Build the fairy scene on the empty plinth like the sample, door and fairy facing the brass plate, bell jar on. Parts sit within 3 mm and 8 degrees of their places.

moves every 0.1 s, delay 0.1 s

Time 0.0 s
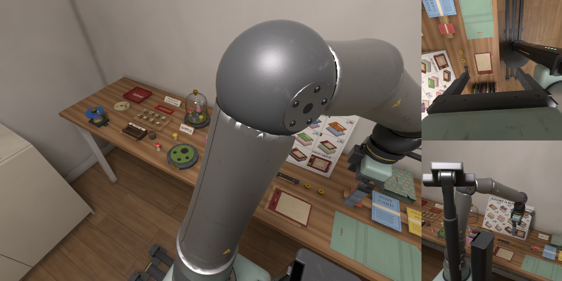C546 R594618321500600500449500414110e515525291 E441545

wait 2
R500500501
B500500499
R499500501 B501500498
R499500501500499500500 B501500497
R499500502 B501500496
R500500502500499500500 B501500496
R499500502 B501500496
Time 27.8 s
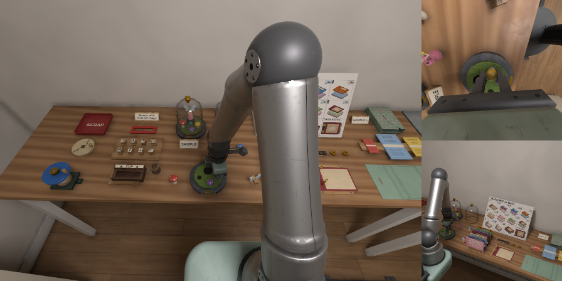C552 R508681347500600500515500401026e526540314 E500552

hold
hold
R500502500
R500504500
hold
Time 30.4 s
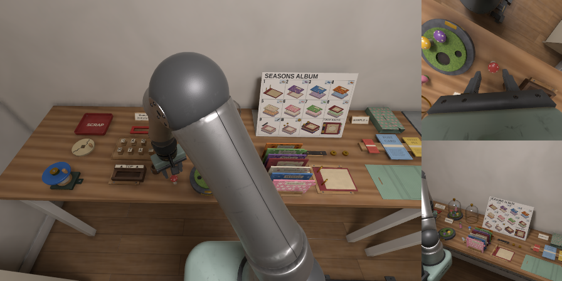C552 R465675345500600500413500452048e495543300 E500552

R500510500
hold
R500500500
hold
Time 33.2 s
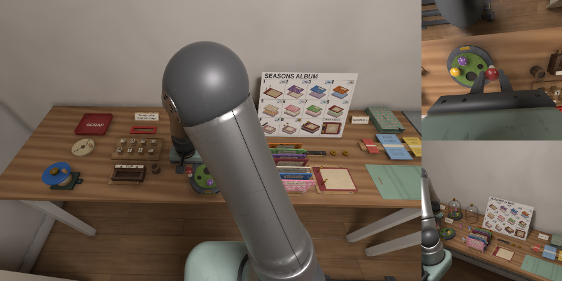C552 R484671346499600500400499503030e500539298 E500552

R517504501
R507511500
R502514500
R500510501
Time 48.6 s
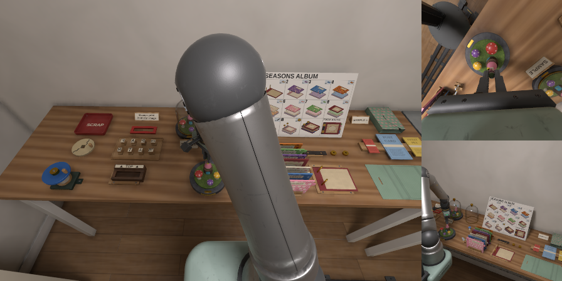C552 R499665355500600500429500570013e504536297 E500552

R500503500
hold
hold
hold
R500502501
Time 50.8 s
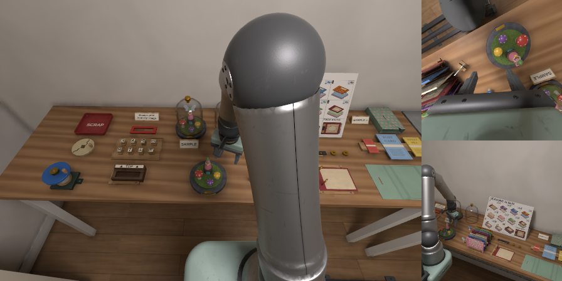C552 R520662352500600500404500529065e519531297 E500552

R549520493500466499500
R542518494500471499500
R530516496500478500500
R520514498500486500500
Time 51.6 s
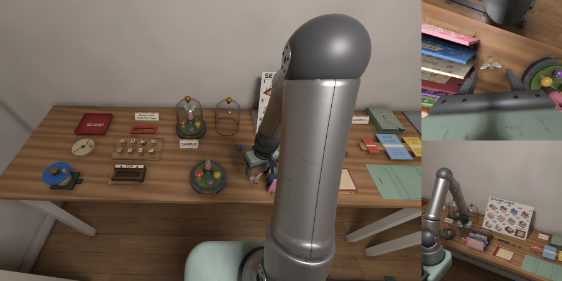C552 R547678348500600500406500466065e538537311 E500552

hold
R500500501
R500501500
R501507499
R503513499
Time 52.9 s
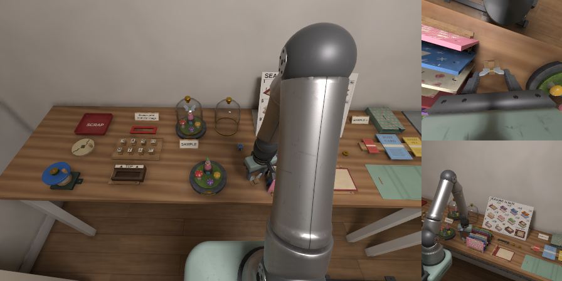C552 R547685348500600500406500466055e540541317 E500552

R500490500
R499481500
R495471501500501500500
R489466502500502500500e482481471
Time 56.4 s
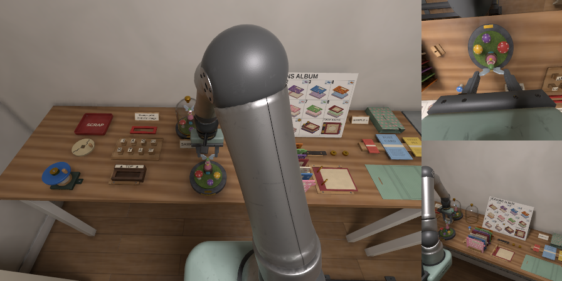C552 R499664359500600500400500500055e511536301 E500552

hold
hold
hold
R500498500
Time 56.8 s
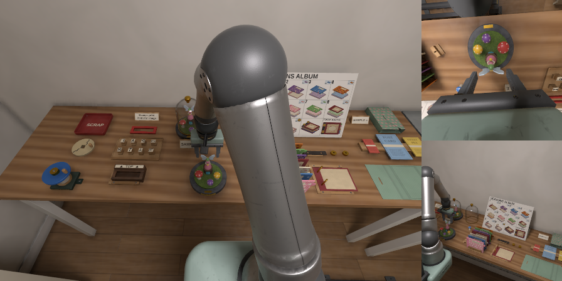C552 R499664359500600500400500500066e511536302 E500552

R500491500
R501483501
R503481507501500500500
R506482516501499500484
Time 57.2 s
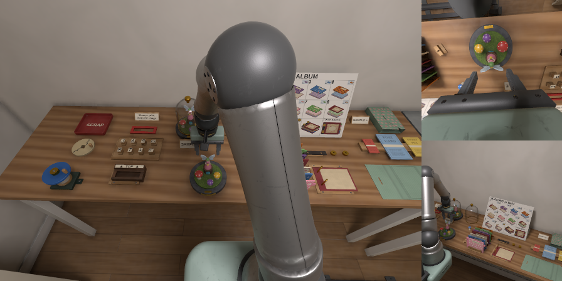C552 R499659359500600500400500500066e512534300 E500552

R510483531502498500500
R515484544504498500500
R518485552504498500500
R519486554504498500500
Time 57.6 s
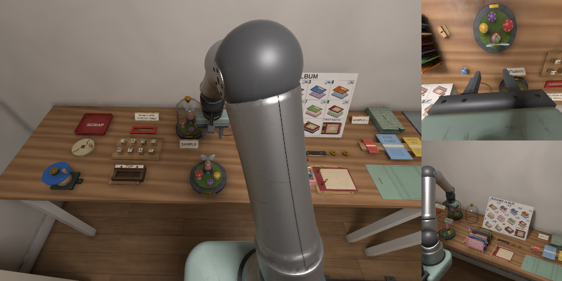C552 R505651375500600504400500497050e515535302 E500552

R519486554504498501500e503514523
R518485554504497501500
R518485554505497500500
R519486554505498500500
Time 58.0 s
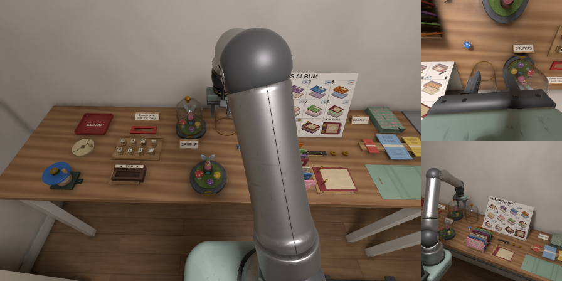C552 R513645399499600510400500493050e517541313 E500552

R518487551504498500500
R516489547504498500500
R511495534504498500500
R507501521
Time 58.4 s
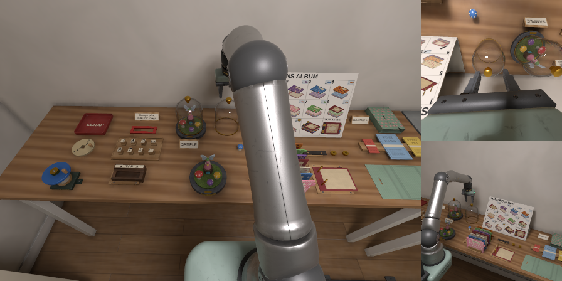C552 R520639420499599516400500490050e521551325 E500552

R504508510
R501513504
R500509500
hold
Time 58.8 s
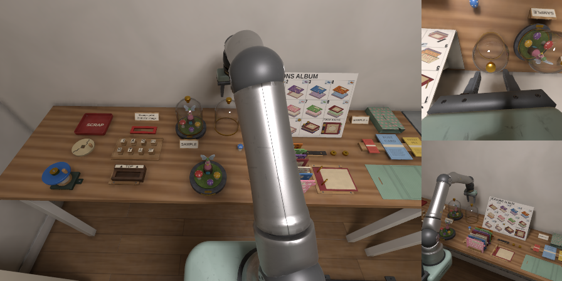C552 R522643424499599517401500489050e522555329 E500552

R500500500
hold
R500502500
R501508500
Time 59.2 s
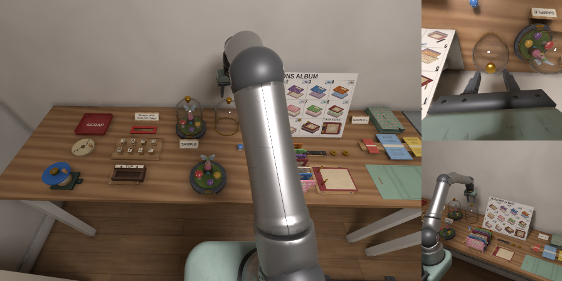C552 R522644424499599517401500489050e522555329 E500552

R501515501
R501519501
R501518500
R500510500
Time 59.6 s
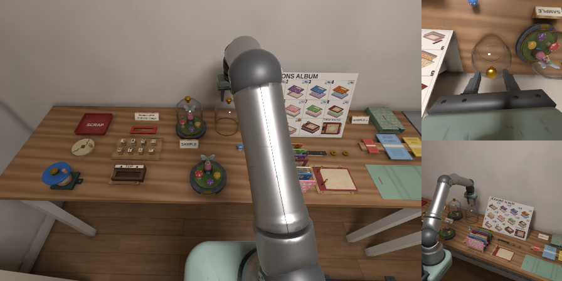C552 R522650425499599517401501489050e522557331 E500552

R500503500500500501460
R500500500500500501460
R500500500500500500460
R499499500500500500490
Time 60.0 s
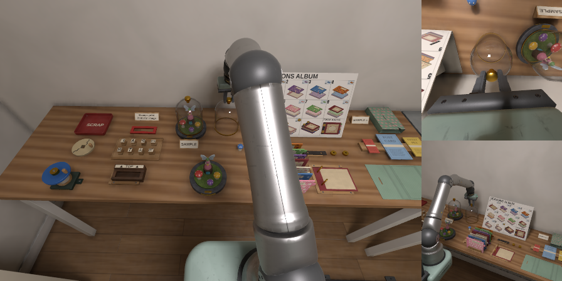C552 R522652425498599517401500489025e523558332 E500552

R500498500500500500490
R500489500500500500490
R500478499
R498468495
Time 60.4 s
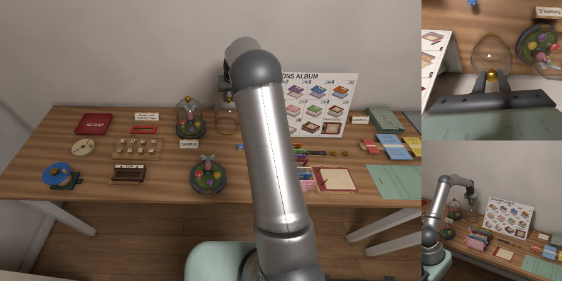C552 R522649424498599517401500490025e523558331 E500552

R496463488501499500500
R491464471501498500500
R487467456500497500500
R483470448500497500500
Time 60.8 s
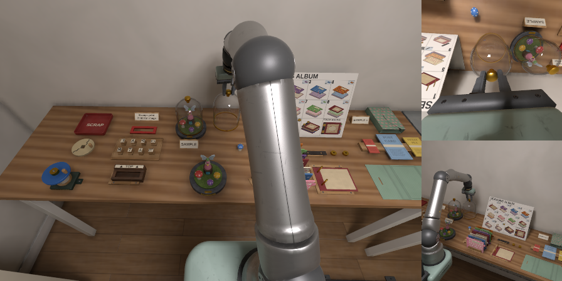C552 R519634415498598518401500487025e522548322 E500552

R483472446500497500500
R483473445499497500500
R483474445499497500500
R483474445500497500500
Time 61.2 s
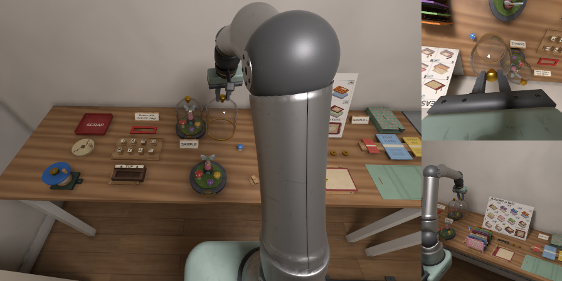C552 R512623392497598517401500483025e523532301 E500552

R483473445500497500500
R483473445499496500500
R483474446499496500500
R484478449500497501500
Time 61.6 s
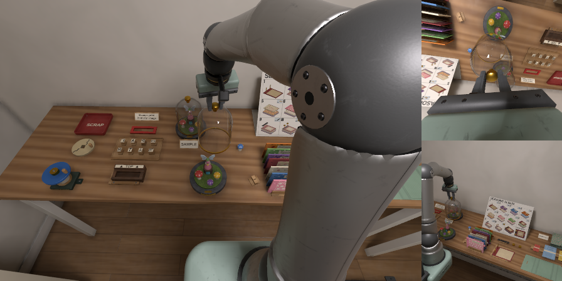C552 R504611367497599517403500477025e529523278 E500552

R486484456500498501500
R491499470500498500500
R495513484
R497520494
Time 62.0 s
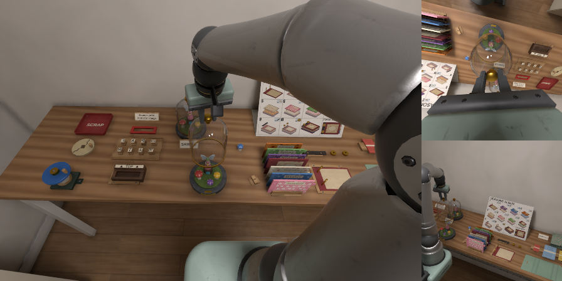C552 R499608351495598517403500474025e537520264 E500552

R499519498
R500511499
hold
hold
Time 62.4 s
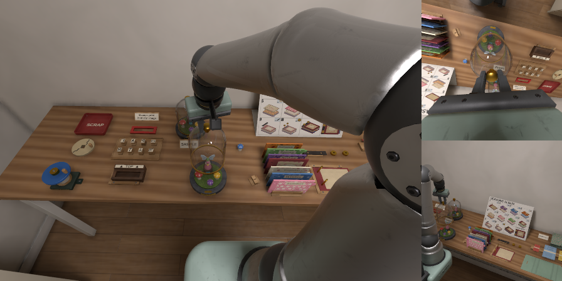C552 R499615350495598517403500474025e536521265 E500552

hold
R500510500
R501522500
R501532500
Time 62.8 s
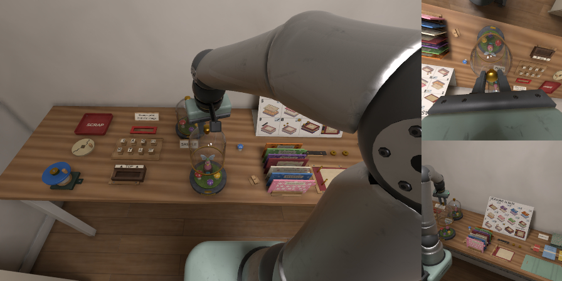C552 R499619350495598517403500474025e535521266 E500552

R500537499
R500538499
R500535500
R501527500
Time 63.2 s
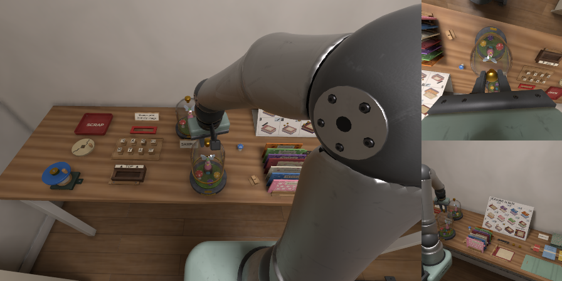C552 R499635350495598517403500474025e531522273 E500552

R500519499
R500511499
R500505499
R500502500
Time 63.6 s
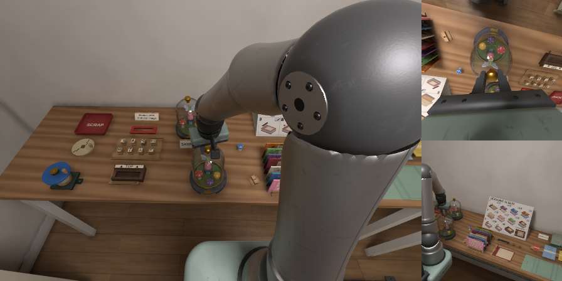C552 R499643350495598517403500474025e527524279 E500552

R500502500
R500501500
hold
hold
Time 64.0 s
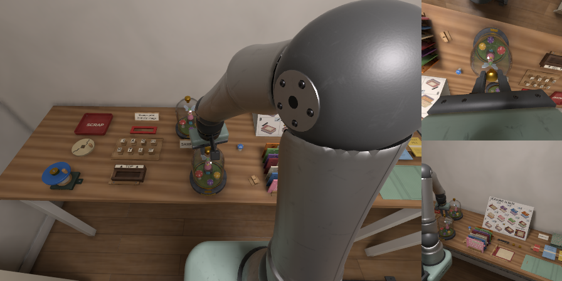C552 R499645350495598517403500474025e526524280 E500552

R500502500
R500505499
hold
R500500500500500500510
hold
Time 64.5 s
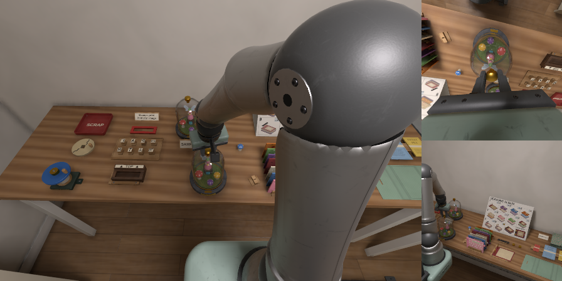C552 R499646350496598517403500474025e526524281 E500552

hold
hold
R500499500
R501492499
R501484498500500500535
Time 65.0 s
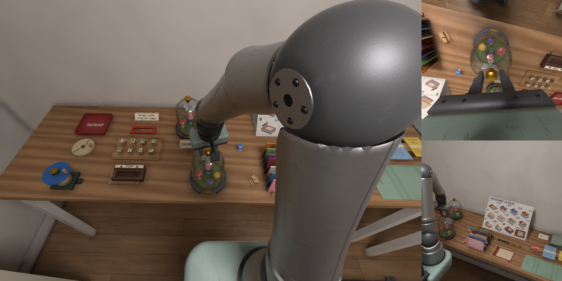C552 R499646350496598517403500474035e526524281 E500552

R501476497
R500471496
R501466495
R501465495
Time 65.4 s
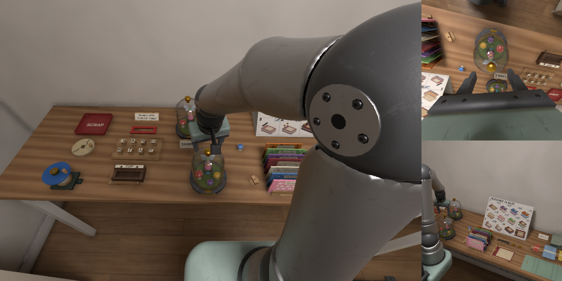C552 R499634348495598517403500474070e530522273 E500552

R501472496
R501481498
R501491499
R500497500
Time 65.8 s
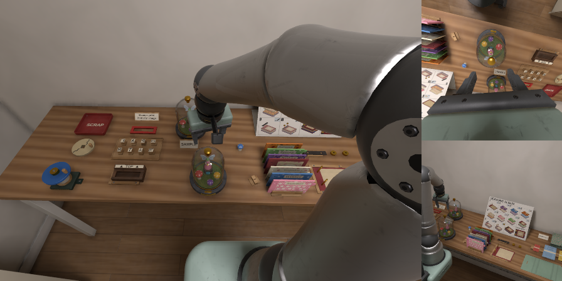C552 R500623347495598517403500474070e535521266 E500552

hold
R500500500
hold
hold
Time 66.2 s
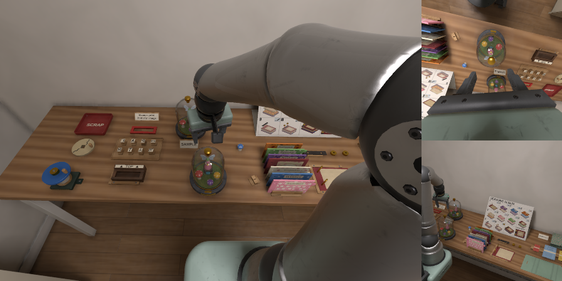C552 R500623347495598517403500474070e536521265 E500552

hold
hold
hold
hold
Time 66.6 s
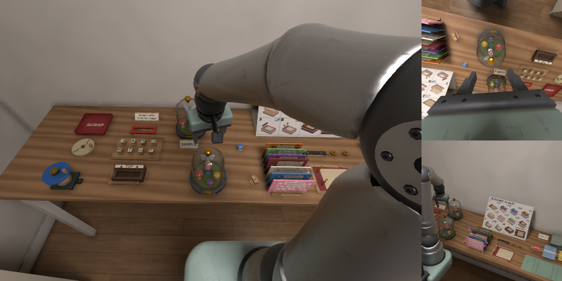C552 R500623347495598517403500474070e536521265 E500552

done
